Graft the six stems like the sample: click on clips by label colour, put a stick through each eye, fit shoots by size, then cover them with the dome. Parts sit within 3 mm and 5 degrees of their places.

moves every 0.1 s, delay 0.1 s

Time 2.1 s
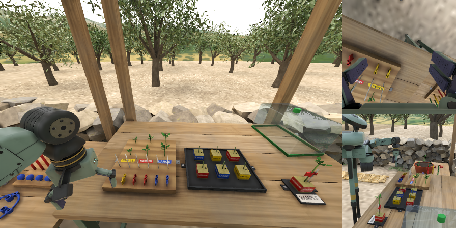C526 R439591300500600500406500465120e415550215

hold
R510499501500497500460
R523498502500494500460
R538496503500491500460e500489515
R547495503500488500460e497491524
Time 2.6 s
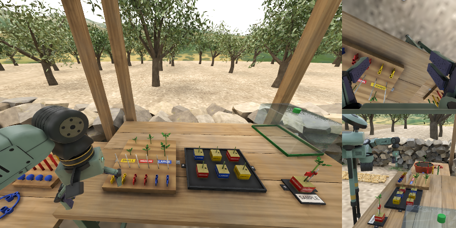C526 R445591300500600500409500459111e415548216

R552494504500486500460e495492533
R554494504500485499460e496492539
R555495504500485499460e499489542
R553495504500486499460e501490547
R554494504500486499460e503492555
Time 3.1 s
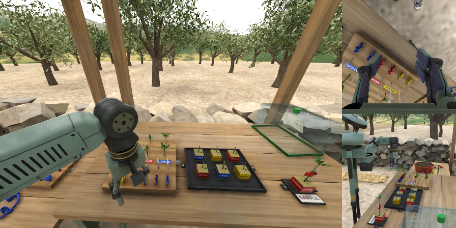C526 R474587302499600500423499437067e414542234

R555494505500486499461e506494561
R553495505500486499500e512494563
R554494504500486499500e518494564
R555494504500486499500e525494564
R553494505500486499500e530495561
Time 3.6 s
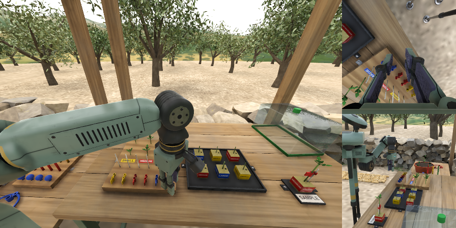C526 R503584304499600500442499419023e420537267

R554494505500485499500e536496560
R553495504500486499500e541499556
R553495504501486499500e545501552
R553494505501486499500e549504549
R555494505500485499500e554507547
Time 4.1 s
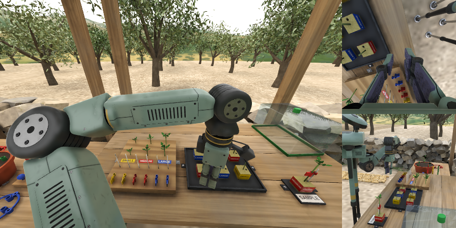C526 R532581306499600500466500406023e441534298

R555494505500485499500e557511543
R554494505501486499500e559514538
R552495505501487499500e558515531
R542497504500489500500e545507518
R528498503500492500500e528498506
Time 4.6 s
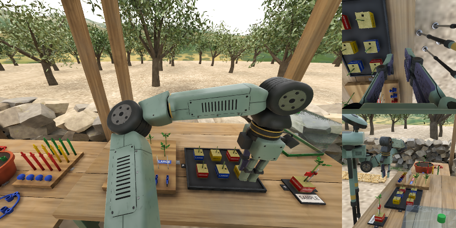C526 R561578309500600500491500400023e472540319

R514498501501496499500
R504499501
hold
hold
hold
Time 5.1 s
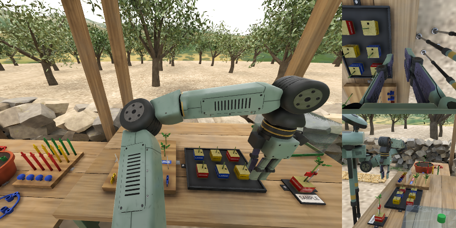C526 R566578309500600500496500400023e480539321

R491503502500494500500
R481507505500487500500
R468512508500480500500
R459515509499474500500e459518496
R454516510499471500500e454522494
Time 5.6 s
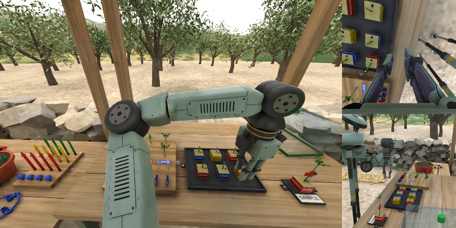C526 R556582312500600500519500402023e471539319

R453516511500470500500e452513485
R452516511500469501500
R453516510500470501500
R453517511500470501500
R453517511500470500500
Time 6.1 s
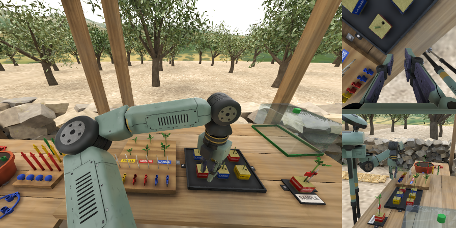C526 R530591317500600500569500428023e445547310

R454516511500470500500
R454516511500471501500
R454517511500470501500
R456516510500471500500
R465512508500478500500e481509474
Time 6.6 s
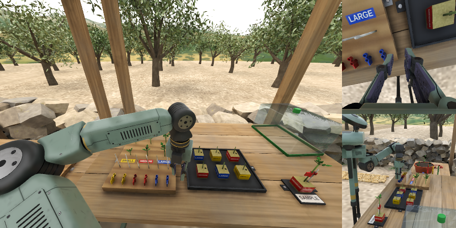C526 R505600324500600500597500477023e424550290

R476508505500485501500e489505483
R488504503500492501500
hold
hold
hold
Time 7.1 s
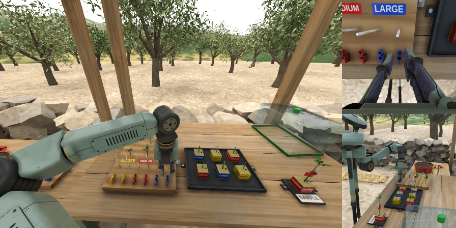C526 R496603325500600500600500496023e418553282

R501506498
R502512497
R501516498500501500500
R500517499
R500514499
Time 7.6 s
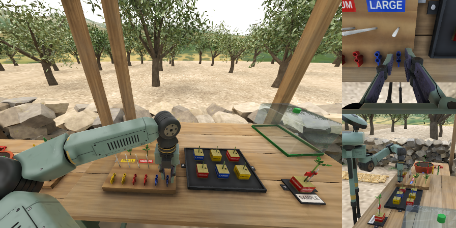C526 R497608325500600500600500495023e418554282

R500509500500500500477
hold
R500501500
hold
hold
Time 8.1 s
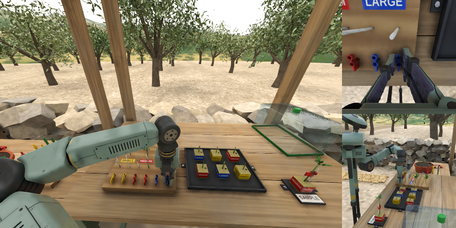C526 R497611324500600500600500495010e417556282

hold
hold
hold
hold
hold
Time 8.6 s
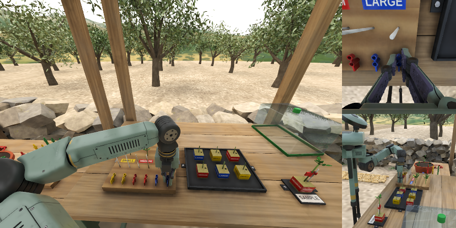C526 R497611324500600500600500495009e417556282

R500499500
R500491500
R501481500500501500500
R505470501500510500500
R511464502500520500500
R524468504500526500500
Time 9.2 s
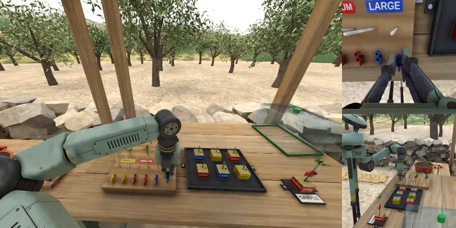C526 R498603325500600500599500489009e418553283

R536476506500529500500
R542487508500529500500
R545494508500530500500e535502543
R547499508500530500500
R546501508500529500500
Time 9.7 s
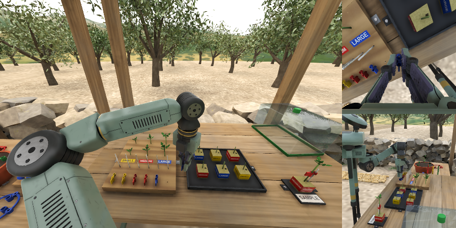C526 R516592328500600500580500441009e433550301

R545502507500529499500
R546502507501530499500
R546502508501530499500
R546501508500529499500
R543501507500527499500
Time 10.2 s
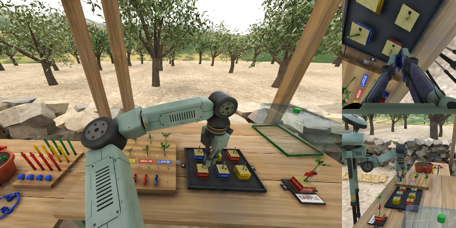C526 R541593332499600500536500407009e455552318

R538501507501524499500
R529501505501519500500
R519500504500513500500
R509500502500506499500
hold
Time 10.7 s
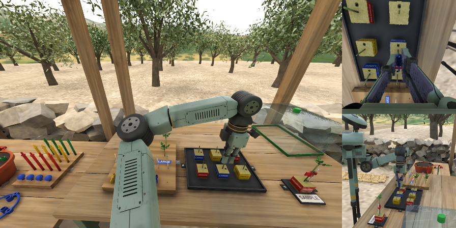C526 R560593335499600500497500400009e473554326

hold
hold
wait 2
R499502500
R499504501
R499506501
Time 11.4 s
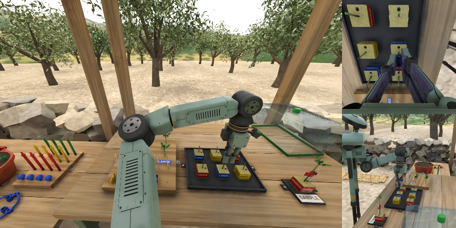C526 R560594335500600500496500400009e473555326

R500506500
R500506499
R500506500
R500506500
R500506500
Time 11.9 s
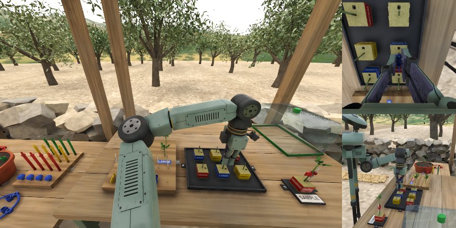C526 R560597335500600500496500400009e472556327

R500506500
R500507500
R500508500
R500501500
hold
hold
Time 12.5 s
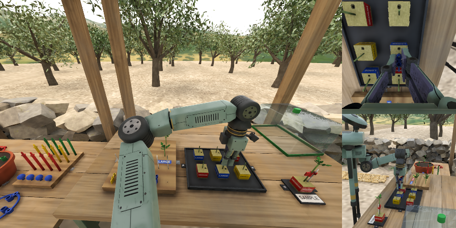C526 R560598335500600500496500400009e472556327

hold
hold
hold
R500500500
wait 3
R500500500500500500514
hold
hold
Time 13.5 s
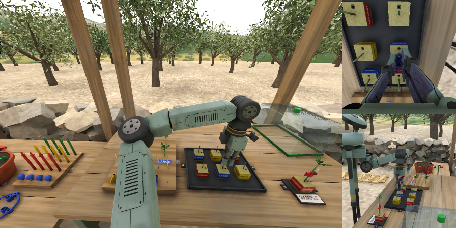C526 R560598335500600500496500400009e472556327

hold
hold
hold
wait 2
R500496500
R500487500
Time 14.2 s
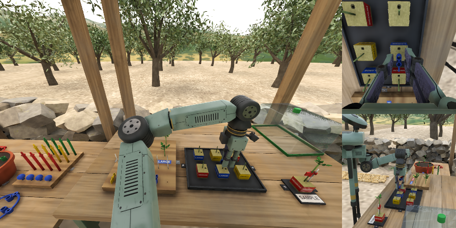C526 R560597335500600500496500400024e472556327

R496478499500496500500
R486473497500487500500
R473476496500479500500
R460489495500475500500
R450500493500472500500
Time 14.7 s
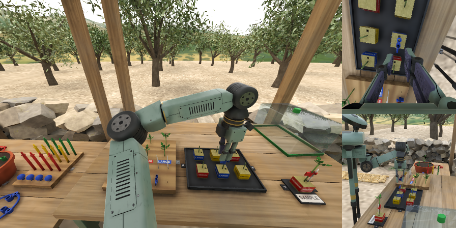C526 R551586334500600500518500402024e467550323

R448505492500472500500
R448506493500472501500
R447507493499471501500
R446507493499471500500e455506465
R446507492499471500500
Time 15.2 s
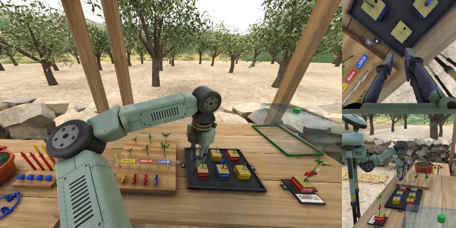C526 R523589330500600501566500425024e441548308

R447507492499471501500
R447507493499472501500
R448510493500472501500
R451516493500472501500
R461521495500475500500
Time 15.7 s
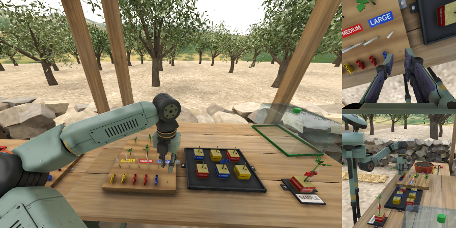C526 R494594326500600500595500470024e420552284

R476524497500480500500
R489520499500487501500
R497510500499494501500
hold
hold
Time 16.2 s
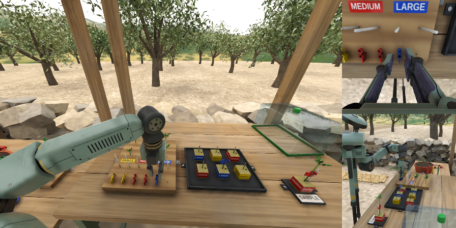C526 R485603325500600500600500496024e413555272

hold
hold
R501506500501495500500
R501512501501491500500
R500515501500491500500
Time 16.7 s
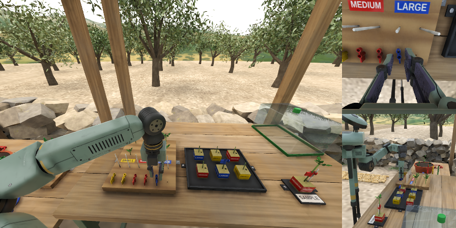C526 R485604325500600500600500501024e413555272

R500516500500492500500
R500513500500495500500
R500510500500498500476
hold
R500501500
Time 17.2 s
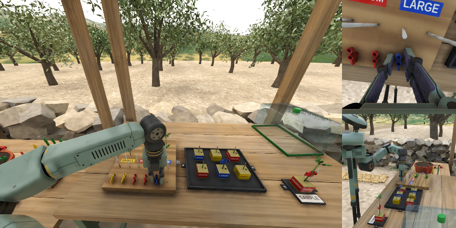C526 R485611325500600500599500511019e413556272

hold
hold
R500500500
hold
hold
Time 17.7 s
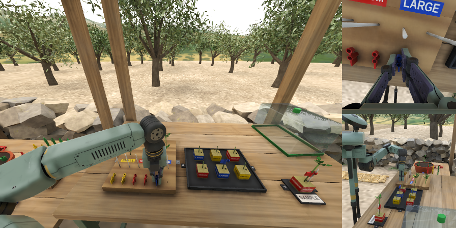C526 R485611325500600500599500511010e413556272

hold
hold
R500498500
R500490500e500500501
R500479500500502500500
R501465501500512500500
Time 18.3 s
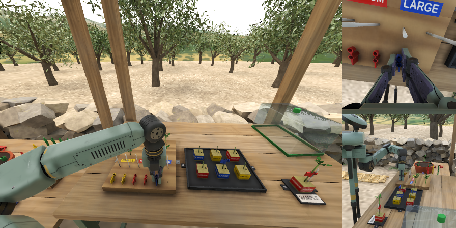C526 R485610325500600500599500511009e413556272

R503456502500523500500
R512456507499529500500
R522462514499532500500
R532475521500533500500
R539488525500533500500
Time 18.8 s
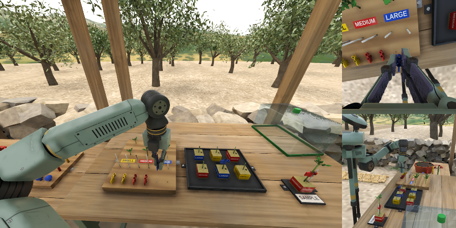C526 R490589328500600500595500470009e418552280

R542500527500532501500
R542506528501531500500
R542509527501531499500
R542510527500532499500e534499532
R542511527501532500500e536497529
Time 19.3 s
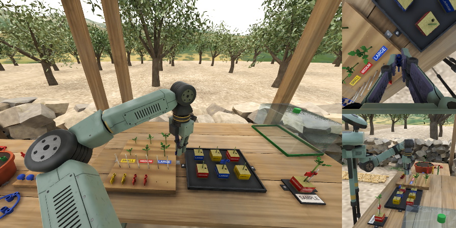C526 R512588343500600500562500421009e435553304

R542510527501532500500
R540510526501530499500
R537510524501528499500
R528507518501521499500
R518505512501514500500
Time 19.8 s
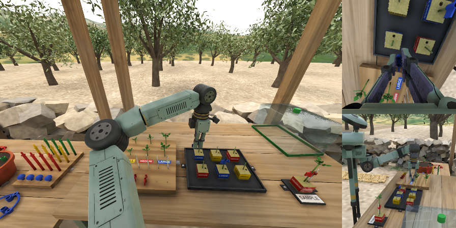C526 R534593356500600499509499400009e455555319

R509503507501507500500
hold
hold
hold
R500501500
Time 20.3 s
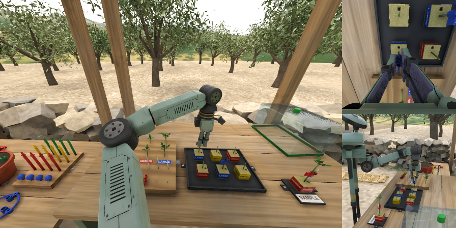C526 R539594360500600500496500400009e460556322

R500503500
R500505500
R500505500
R500505500
R500505500
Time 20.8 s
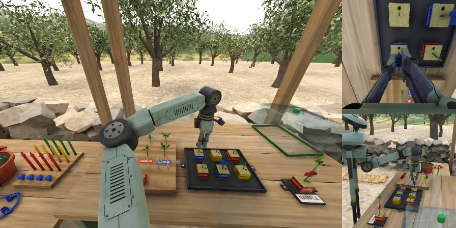C526 R539596360500600500496500400009e460557322

R500505500
R500505500
R500505500
R500508500
R500509500499501499500
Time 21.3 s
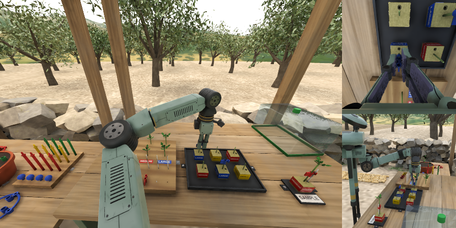C526 R539598360500600501496501400009e459558323

R500500500500500500500
R500500500500500500500
hold
hold
hold
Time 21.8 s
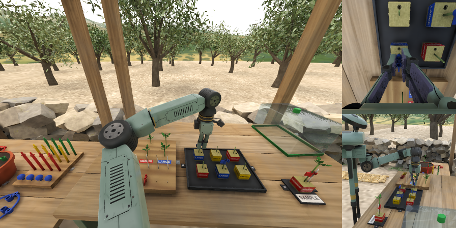C526 R539598360500600501496501400009e459558323

hold
R500500500499500500514
hold
hold
hold
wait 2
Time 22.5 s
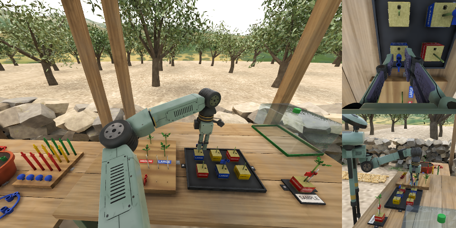C526 R539598360500600500496500400024e459558323

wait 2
R500498500
R500489500
R498479499500498500500
R489473493500490500500
R477475488500481500500
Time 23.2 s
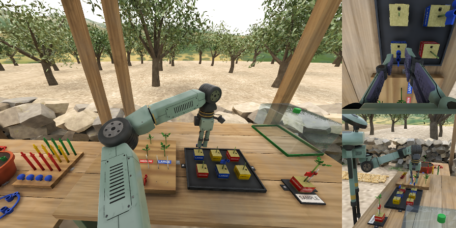C526 R538592359500600500499500400024e460555322

R464482481500475500500
R455493476500473500500
R451497474500472500500
R450498474499471500500
R452499475499472500500
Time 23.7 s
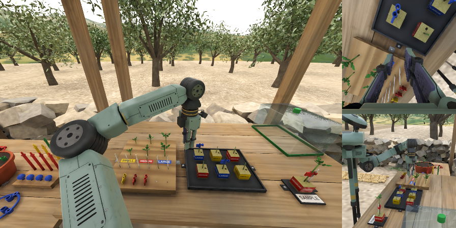C526 R516585348500600501545501411024e442549309

R452499474499472500500
R450499474499471500500
R451501474499471500500e468502453
R453507475499472500500
R455515476499472501500
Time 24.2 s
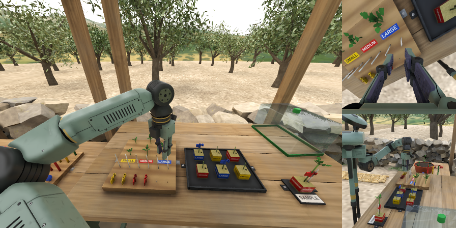C526 R490585334501600501585500447024e421549284

R460527479499472501500
R471535485500474500500
R484535492500478500500
R494527497499485500500
R499515499499492500500
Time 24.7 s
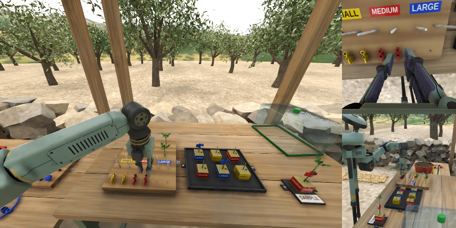C526 R474600326500600500600500491024e411554263

hold
hold
hold
R500506500
R499512500501499501500
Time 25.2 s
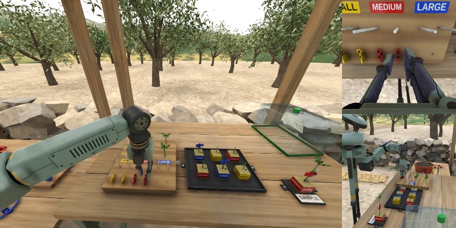C526 R474603326500600500600500495024e410554262

R499516500
R500516500500499500500
R500513500
R500509500500500500476
hold
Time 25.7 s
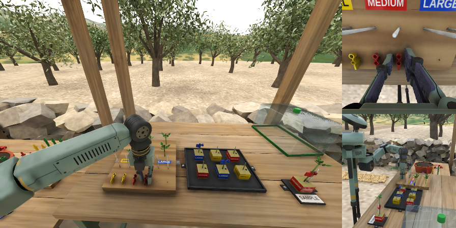C526 R474611326500600500600500497024e410557262

R500501500
hold
hold
hold
hold
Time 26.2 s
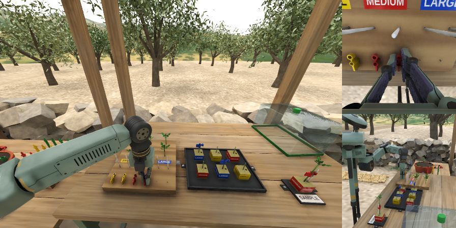C526 R474612325500600500600500497009e409557262

hold
hold
hold
R500498500
R500490500
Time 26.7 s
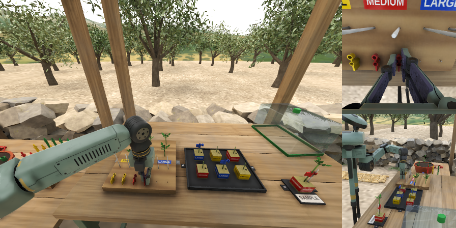C526 R474611326500600500600500497009e409557262

R500479500500501500500
R502465500500507500500
R506455501500514500500
R517455505500517500500
R530463509499518500500
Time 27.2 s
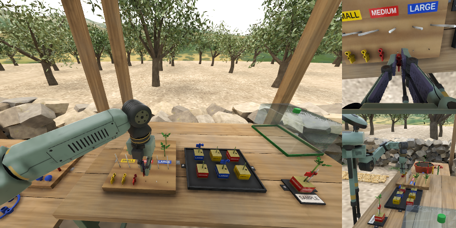C526 R476595326500600501599500483009e411552263

R541476513499519501500e521487544
R548488514500519500500
R551497515500519500500
R552502515500519500500
R551505515501519499500
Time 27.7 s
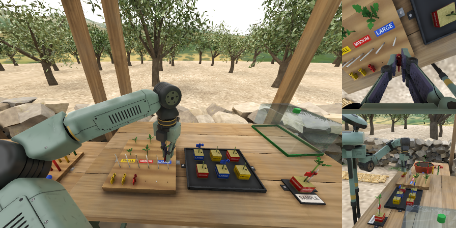C526 R500586333499600500587501450009e423545285

R550505515501519499500
R551505515500519499500
R551506515500519499500
R550506515501519499500
R551506515501519500500
